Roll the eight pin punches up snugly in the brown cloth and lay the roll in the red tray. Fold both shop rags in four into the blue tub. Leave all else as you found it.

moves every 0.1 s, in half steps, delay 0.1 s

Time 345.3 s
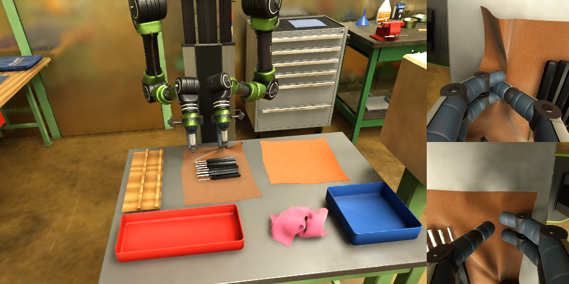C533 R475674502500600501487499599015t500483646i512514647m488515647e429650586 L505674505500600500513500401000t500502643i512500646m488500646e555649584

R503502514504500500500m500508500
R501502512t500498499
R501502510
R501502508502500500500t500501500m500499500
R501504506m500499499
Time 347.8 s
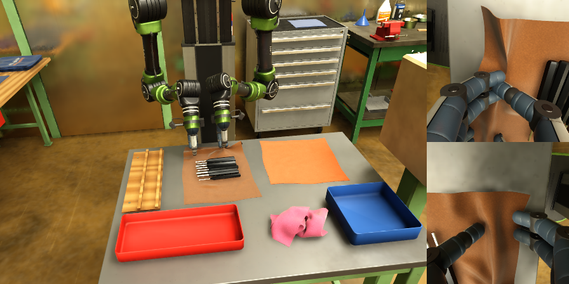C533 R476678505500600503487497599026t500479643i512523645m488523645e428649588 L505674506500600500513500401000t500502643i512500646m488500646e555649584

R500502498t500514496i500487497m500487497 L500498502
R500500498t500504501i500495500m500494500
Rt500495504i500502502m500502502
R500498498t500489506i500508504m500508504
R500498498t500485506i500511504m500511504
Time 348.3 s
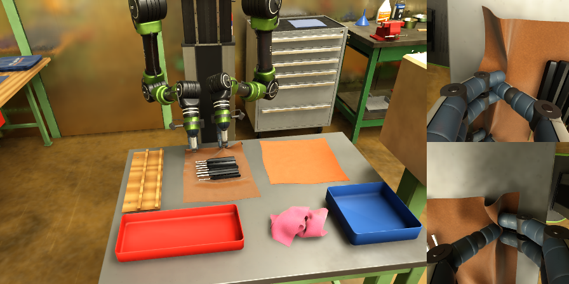C533 R476679504500600503487497599000t500493640i512510643m488510643e428649588 L505674505500600500513500401000t500502643i512500646m488500646e555649584

Rt500490505i500508504m500508504
R500502498t500491503i500506502m500506502
R500504498t500495502i500503501m500503501
R500506496t500504499i500496499m500496499
Rt500511496i500489497m500489497
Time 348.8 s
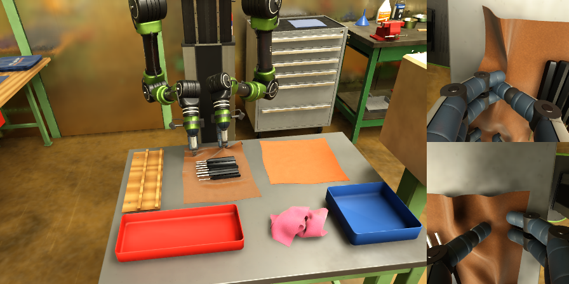C533 R476678504500600503487497599018t500484644i512519646m488519646e429649587 L505674506500600500513500401000t500502643i512500646m488500646e555649584

R500506498t500519491i500483494m500483494
R500502498t500520490i500483493m500483493
R502500498t500514493i500487495m500487495
R502498498
R502500498t500512494m500488495
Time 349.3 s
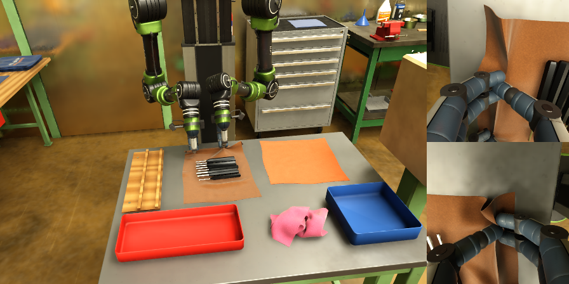C533 R476679503500600504487496599000t500497639i512506643m488507643e429650586 L505674505500600500513500401000t500502643i512500646m488500646e555649584

R500500498t500513494i500488495
R500500498m500488495
Rt500513493m500487494
Rt500514493i500487494
Rm500486494
hold
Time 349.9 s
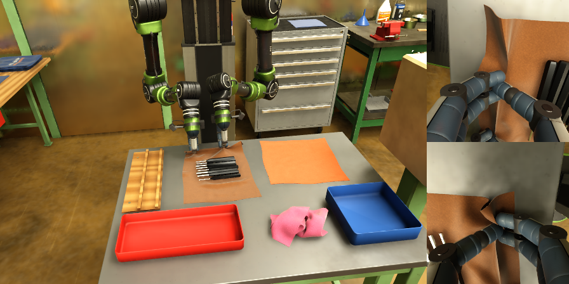C533 R476678502500600503487497599000t500497641i512507644m488507644e430650586 L505674505500600500513500401000t500502643i512500646m488500646e555649584

Rt500514492i500486494
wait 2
R500498500 L500498500502500502500
R500494498502500502500 L500494498504500502500
R500486496504500502500i500486493 L501490494506500501500
R501478492t500515492m500486493 L501486492508500501500
R503470490504500500500 L503482488508500501500
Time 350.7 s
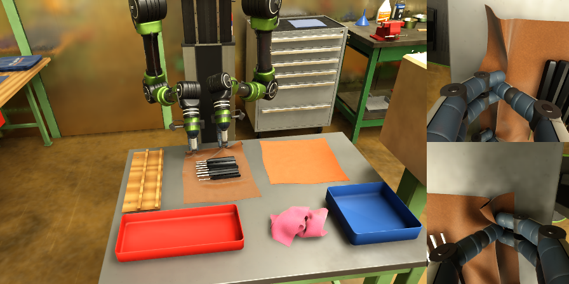C533 R476678502499600505487495599000t500497641i512506644m488506644e430650585 L505673505500600502513502401000t500502643i512500646m488500646e554650584

R503468488504500500500 L503480486508500501500
R503468486506500501500i500485493m500485493 L503480484508500499500
R503468484 L502480482508500499500
R502472482506500501500 L502480482508500499500
R502472480506500501500 L502478480506500501500
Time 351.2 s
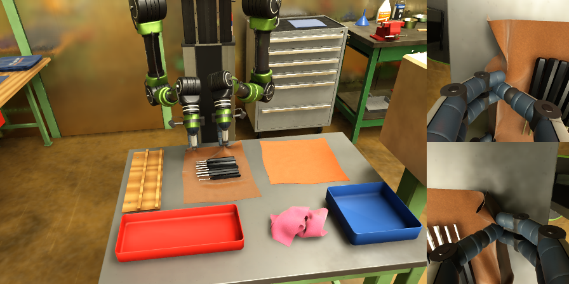C533 R477672499499600508487492599000t500497641i512506644m488506644e434650579 L505670502499600508513508401000t500501643i512500646m488500646e549650579

R502474478508500501500 L502476478506500501500
R504474476508500501500 L504476476508500501500
R504476472508500501500 L504476472508500501500
R505480469508500501500 L503478470508500501500t500501501i500498500m500498500
R505482467508500501500 L503482468508500501500
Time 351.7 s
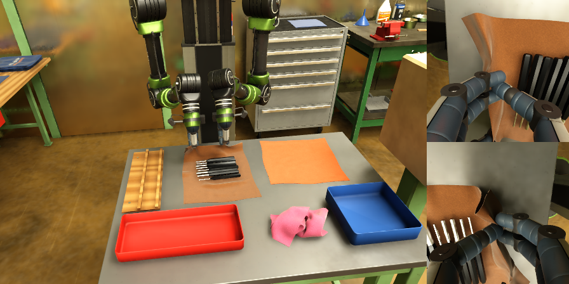C533 R477667494498599513487487598000t500497641i512506644m488506645e439650571 L506666497498599513513513402000t500501643i512500646m488500646e544650572

R505486467508500501500 L505486467508500501500t500499500i500500499m500500499
R503490468506500499500 L505492467508500501500t500495498i500504498m500504498
R503496468506500499500 L505494467
R503498466506500501500 L505498467506500499500t500500499i500501499m500501499
R505500465508500501500 L505498465506500499500t500502501i500499500m500499500
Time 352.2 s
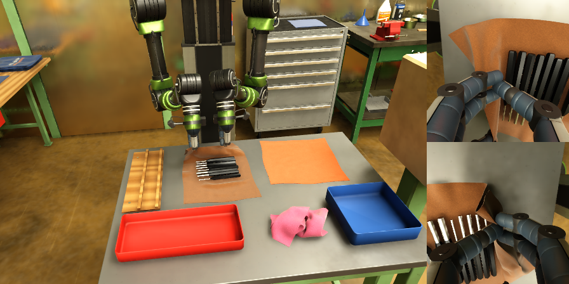C533 R478665487498598518487482597000t500497641i512506644m488506645e443649562 L507663491497598519513519403000t500502644i512497646m488497646e540649563

R505500463508500501500 L505500463508500501500
R505500463508500501500 L505500463508500501500t500501500
R505500465506500501500 L505502465508500501500
R505502469506500501500 L505502467506500501500
R504502472506500499500 L504502472506500501500i500501500m500501500
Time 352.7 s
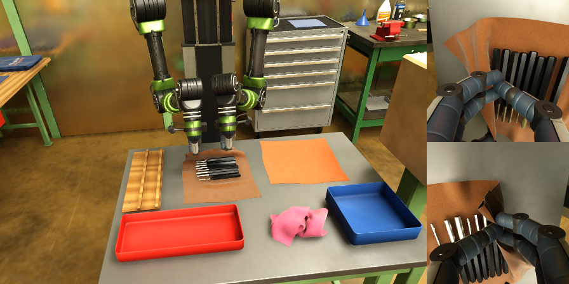C533 R479665480497597524487476596000t500497641i512506644m488506645e447647553 L508663483497597524513524404000t500503644i512496646m488496646e538648556

R504504472506500499500 L504504472506500501500m500501499
R504506472506500499500 L504506472506500501500
R504510472506500501500 L504510472506500499500
R504512472 L504512474506500499500
R504512474504500502500 L504512476506500499500
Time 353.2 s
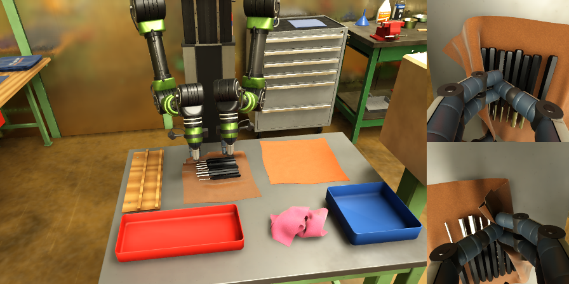C533 R480666474496596528487472595000t500497641i512506644m488506645e449644547 L509665477496596528512529405000t500504644i512497646m488497646e536646550

R502510478506500499500 L502512478506500501500i500500499
R502510482506500499500t500516491 L502510480504500502500m500499500
R501508486506500499500 L501508486504500502500i500499500
R501506490504500502500 L501506490504500502500
hold
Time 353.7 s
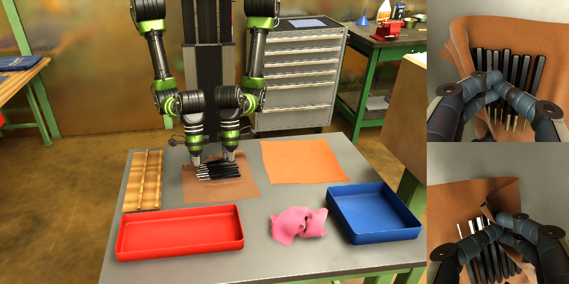C533 R481669469496595532487468594000t500497641i512506644m488506645e450643542 L509667473496594532512533406000t500504644i512497646m488496646e536645545

L500502498502500500500t500501500
R500500500502500500500 L500500502
hold
hold
R500498502
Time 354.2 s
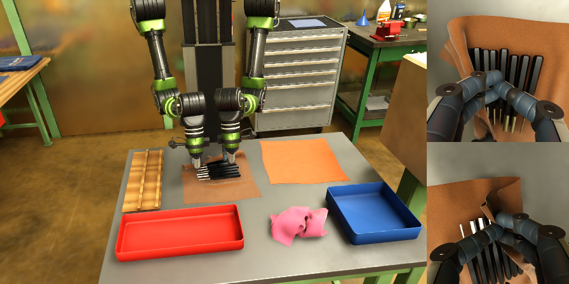C533 R481669469495594534487466593000t500497641i512506644m488506645e451642541 L509668472496594534512534407000t500504643i512496646m488496646e535645544

hold
hold
hold
hold
L501494508496500498500i500499500
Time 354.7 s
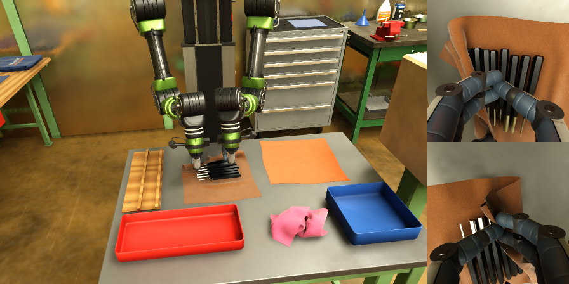C533 R481669469495594534487466593000t500497641i512506644m488506645e451642541 L509668472496594534512534407000t500504643i512496646m488496646e535645544

L503490516490500499500t500506501i500494501m500495501
L506484528486500499500t500519502i500482502m500482502
L509478537484500499500t500528502i500473501m500474501
L510476547484500497500t500524501i500477500m500477500
L511474551486500497500t500513500
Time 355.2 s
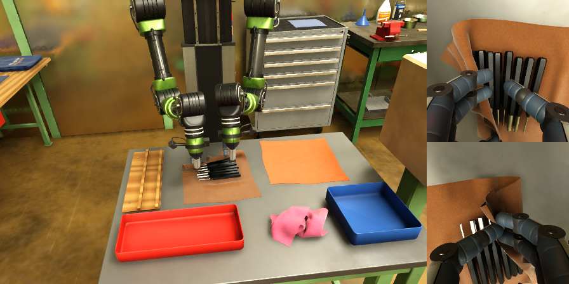C533 R481669469495594534487466593000t500497641i512506644m488506645e451642541 L510666475496596528512528405022t500521645i512481648m488481647e537646549

L509478553486500497500i500494500
L509482551486500497500i500499500m500498500
L507488552486500497500
L506494550488500499500t500499500
L505496552490500499500m500501500
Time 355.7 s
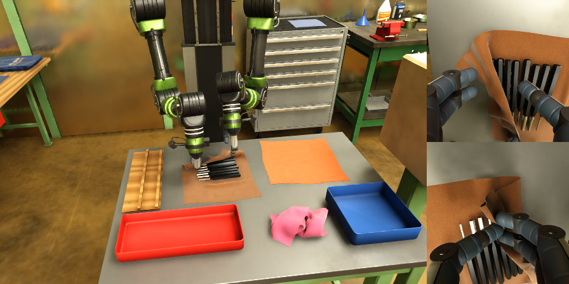C533 R481669469495594534487466593000t500497641i512506644m488506645e451642541 L512662484498598517513518402049t500533646i512468647m488468647e540649560

L505498552492500499500i500501500
L505498552492500499500
L504500550490500499500
L502500546490500499500
L502500542490500499500
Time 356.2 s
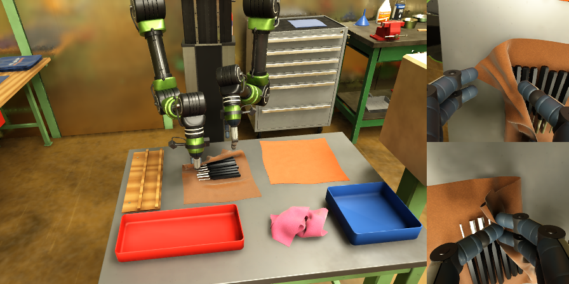C533 R481669469495594534487466593000t500497641i512506644m488506645e451642541 L513661494499599511513511401047t500533646i512468647m488469647e544650571

L501498532490500499500
Ri500485493 L502498524492500499500
L501498514494500499500
hold
hold
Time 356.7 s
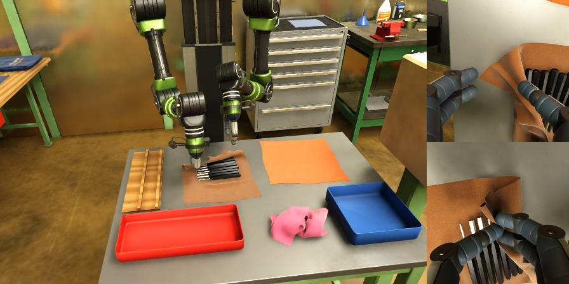C533 R481669469495594534487466593000t500497641i512506644m488506645e451642541 L513661500499600504513504401047t500533646i512469647m488469647e549650579

hold
hold
hold
hold
hold
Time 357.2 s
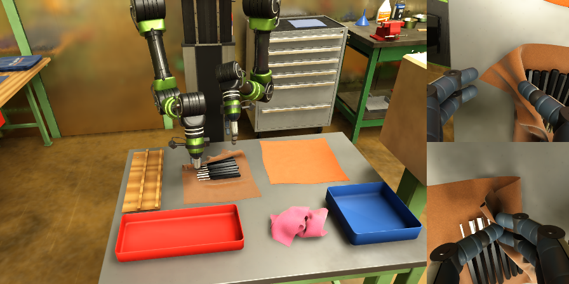C533 R481669469495594534487466593000t500497641i512506645m488506645e451642541 L514661500500600504513504401047t500533646i512469647m488469647e549650579

hold
hold
hold
hold
hold
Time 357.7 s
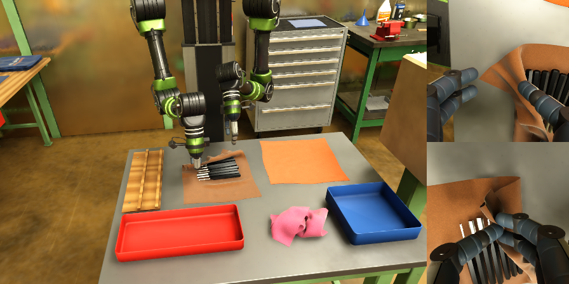C533 R481669469495594534487466593000t500497641i512506644m488506645e451642541 L514661500500600504513504401047t500533646i512469647m488469647e549650579

hold
hold
hold
hold
hold
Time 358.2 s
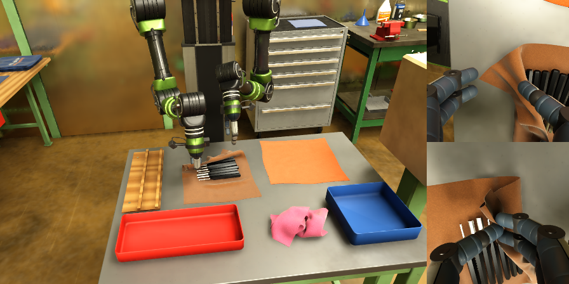C533 R481669469495594534487466593000t500497641i512506644m488506645e451642541 L514661500500600504513504401047t500533646i512469647m488469647e549650579

hold
hold
hold
L498500502500486500500t500497499i500503499m500503499
L498502502500470500500t500491498i500508498m500507498
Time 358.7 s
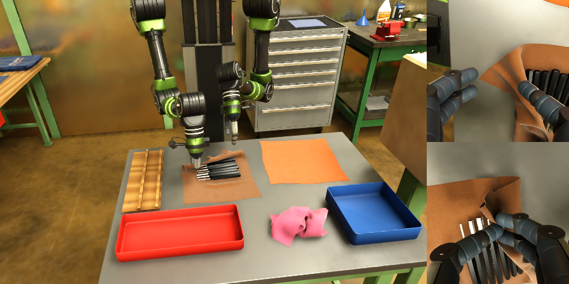C533 R481669469495594534487466593000t500497641i512506644m488506645e451642541 L514661500500600504513504401047t500533646i512469647m488469647e549650579

L498502502500458500500t500496499i500503499m500503499
L496504500498454500500t500491498i500508499m500507499
R500500504 L496506500500452500500t500503501i500497501m500498501
L496508498500452500500
L496510498500452500500
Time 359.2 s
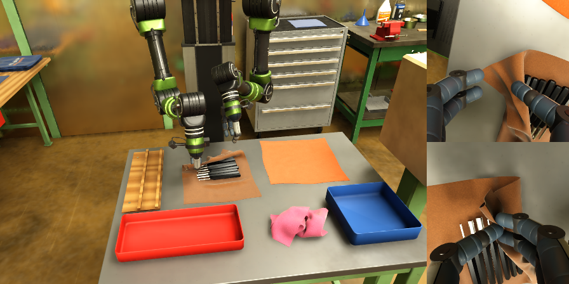C533 R481669469495594534487466593000t500497641i512506644m488506645e451642541 L513662500499600503537504407032t500524644i512476646m488475646e548650577

R500500504 L496512498500452500500i500498500
L496512498500452500500
R501500506 L496514498500454500500
L494514499500454498500
R501500506 L496516498500456498500
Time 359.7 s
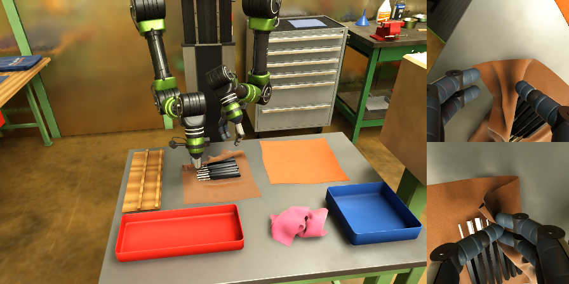C533 R481669469495594534487466593000t500497641i512506645m488506645e450642541 L512665499497600503565504425041t500529645i512471647m488471646e545650573

R501500506 L496512498498464500500
R501500506 L498508498
L500504500500490500500
hold
hold
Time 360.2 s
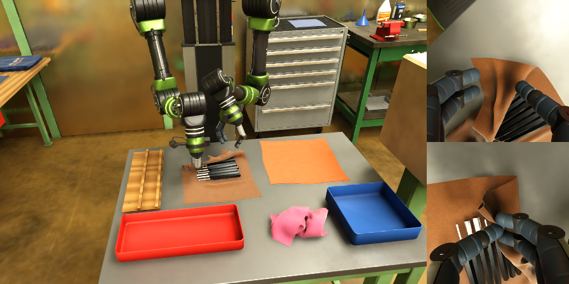C533 R481670470495594534487466593000t500497641i512506645m488506645e450642542 L512667499497600502580503440041t500529645i512471646m488471646e544650571

hold
hold
hold
hold
hold
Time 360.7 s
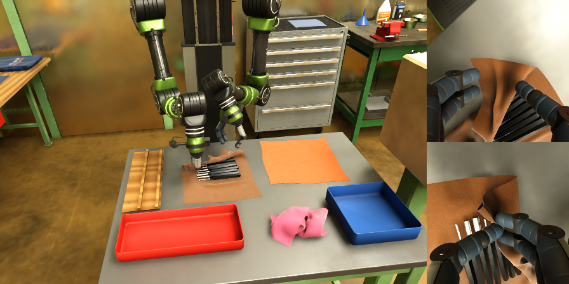C533 R481670470495594534487466593000t500497641i512506645m488506645e450642542 L512667499497600502580504441041t500529645i512471646m488471646e544650571

hold
hold
hold
hold
hold
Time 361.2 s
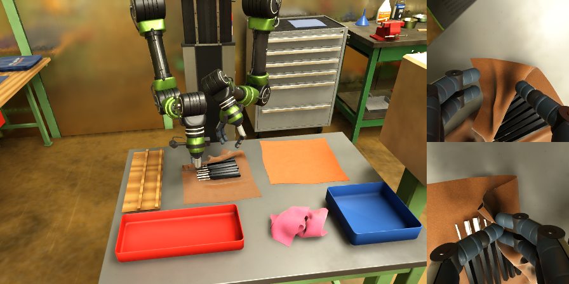C533 R481670470495594534487466593000t500497641i512506645m488506645e450642542 L512667499497600502580504441041t500529645i512471646m488471646e544650571

hold
hold
hold
hold
hold
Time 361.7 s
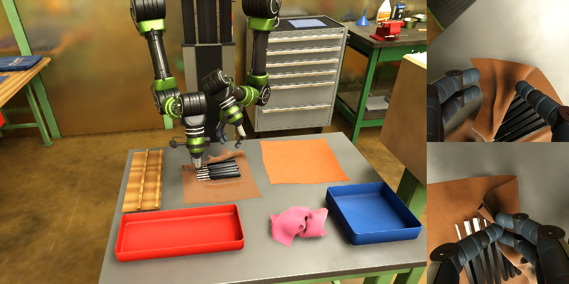C533 R481670470495594534487466593000t500497641i512506645m488506645e450642542 L512667499497600502580504441041t500529645i512471646m488471646e544650571

hold
hold
hold
hold
hold
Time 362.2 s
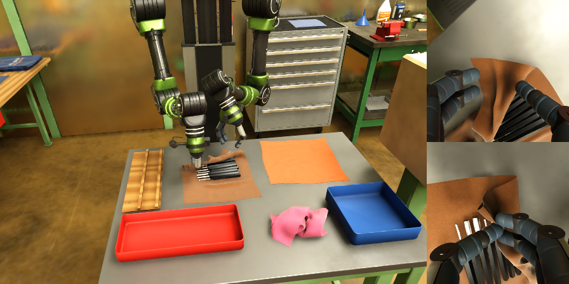C533 R481670470495594534487466593000t500497641i512506645m488506645e450642542 L512667499497600502580504441041t500529645i512471646m488471646e544650571

hold
hold
hold
hold
hold
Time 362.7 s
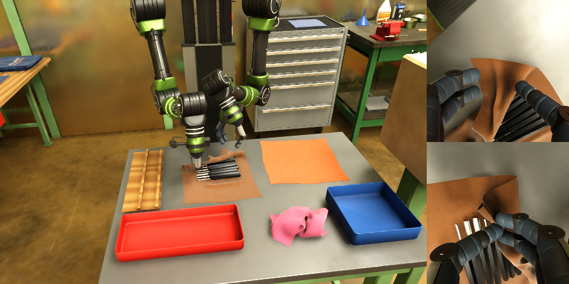C533 R481670470495594534487466593000t500497641i512506645m488506645e450642542 L512667499497600502580504441041t500529645i512471646m488471646e544650571

hold
hold
hold
hold
hold
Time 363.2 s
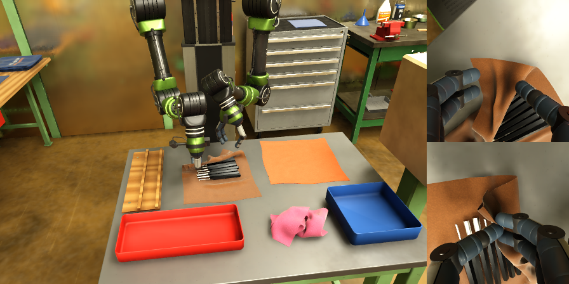C533 R481670470495594534487466593000t500497641i512506645m488506645e450642542 L512667499497600502580504441041t500529645i512471646m488471646e544650571

hold
hold
hold
hold
hold
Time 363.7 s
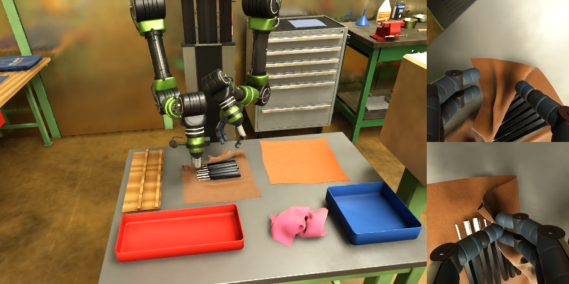C533 R481670470495594534487466593000t500497641i512506645m488506645e450642542 L512667499497600502580504441041t500529645i512471646m488471646e544650571

hold
hold
hold
hold
hold
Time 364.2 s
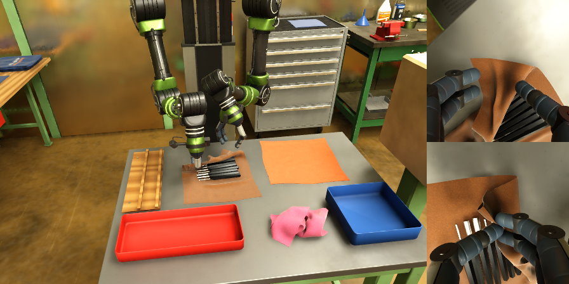C533 R481670470495594534487466593000t500497641i512506645m488506645e450642542 L512667499497600502580504441041t500529645i512471646m488471646e544650571

hold
hold
hold
hold
hold
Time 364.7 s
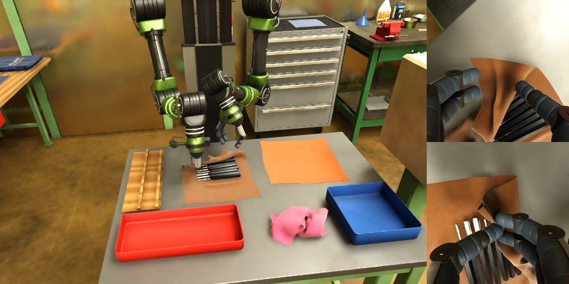C533 R481670470495594534487466593000t500497641i512506645m488506645e450642542 L512667499497600502580504441041t500529645i512471646m488471646e544650571

hold
hold
hold
hold
hold
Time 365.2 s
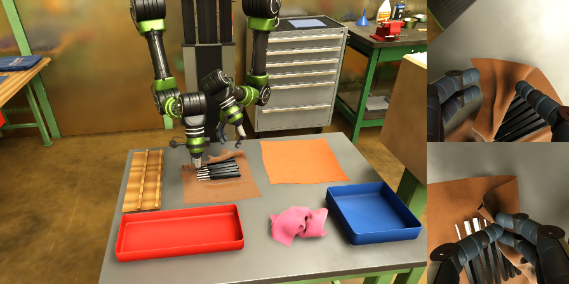C533 R481670470495594534487466593000t500497641i512506645m488506645e450642542 L512667499497600502580504441041t500529645i512471646m488471646e544650571

hold
hold
hold
hold
hold
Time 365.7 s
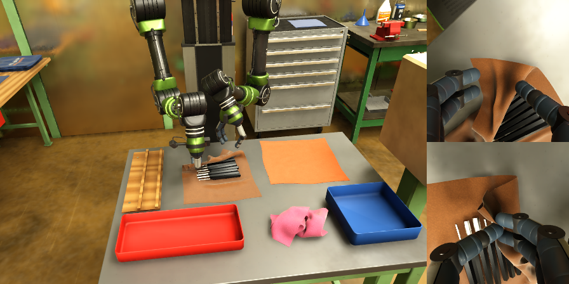C533 R481670470495594534487466593000t500497641i512506645m488506645e450642542 L512667499497600502580504441041t500529645i512471646m488471646e544650571

hold
hold
hold
hold
hold
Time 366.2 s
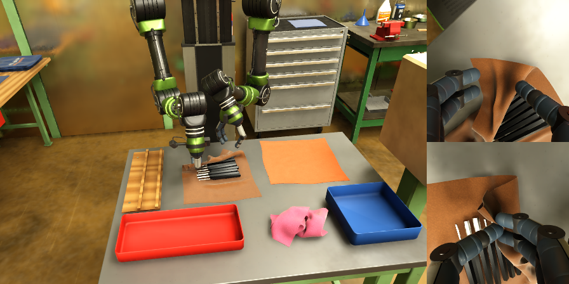C533 R481670470495594534487466593000t500497641i512506645m488506645e450642542 L512667499497600502580504441041t500529645i512471646m488471646e544650571

hold
hold
hold
hold
hold
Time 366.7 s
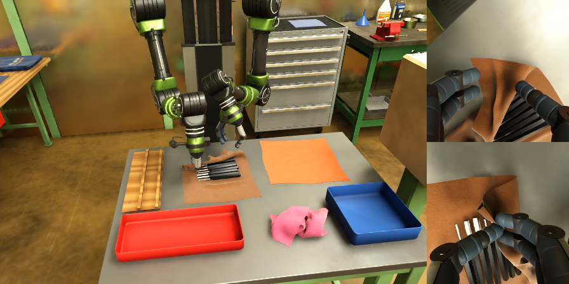C533 R481670470495594534487466593000t500497641i512506645m488506645e450642542 L512667499497600502580504441041t500529645i512471646m488471646e544650571

hold
hold
hold
hold
hold
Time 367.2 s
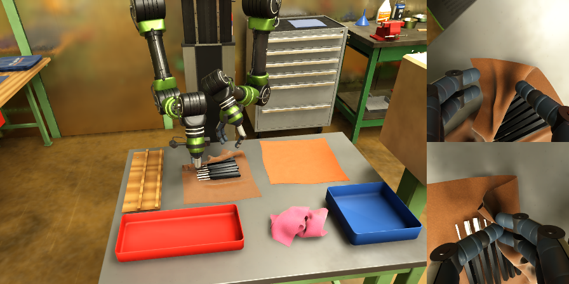C533 R481670470495594534487466593000t500497641i512506644m488506645e450642542 L512667499497600502580504441041t500529645i512471646m488471646e544650571

hold
hold
hold
hold
hold
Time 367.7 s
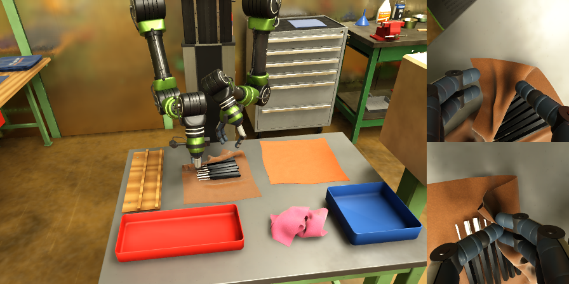C533 R481670470495594534487466593000t500497641i512506645m488506645e450642542 L512667499497600502580504441041t500529645i512471646m488471646e544650571

hold
hold
hold
hold
hold
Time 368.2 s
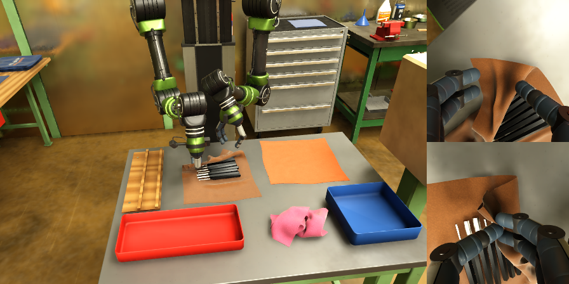C533 R481670470495594534487466593000t500497641i512506645m488506645e450642542 L512667499497600502580504441041t500529645i512471646m488471646e544650571

hold
hold
hold
hold
hold
